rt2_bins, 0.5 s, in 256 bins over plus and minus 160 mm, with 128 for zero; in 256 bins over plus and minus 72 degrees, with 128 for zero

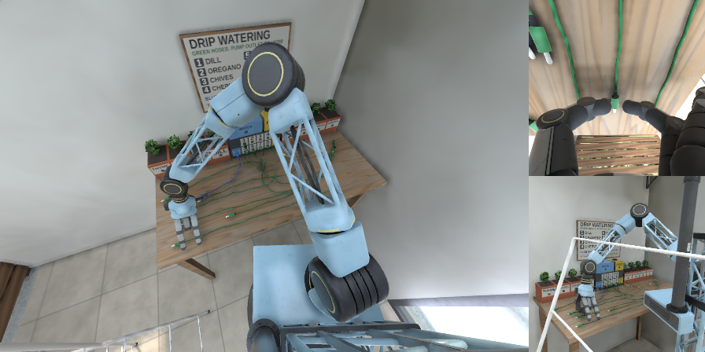R 338 546 828, -14 16 -98, -93 -37 7, 16, tips 0 -20 158, 30 125 157, 0 19 160, -30 125 157. Base. Head -2 54. Camera 13 201 1605, 59 -2 -81, -3 -100 0

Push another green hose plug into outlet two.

0 128 126 112 128 128 128 230 128 128 128 128 128 128 128 127 128 128 128 128 128 128 128 128 128
